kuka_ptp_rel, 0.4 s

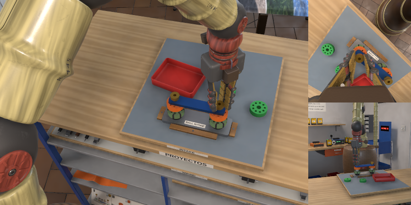R joints 14 16 30 93 0 41 116, 576 -137 131, 0 0 -100, -76 64 0, 23. Torso joints 259. Camera 9 -295 868, 53 34 -78, 44 -90 -9

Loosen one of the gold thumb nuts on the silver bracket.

PTP_REL {A1 0.07, A2 0.08, A3 0.07, A4 -0.28, A5 0.15, A6 0.23, A7 -51.28}
GRIP(16.7)
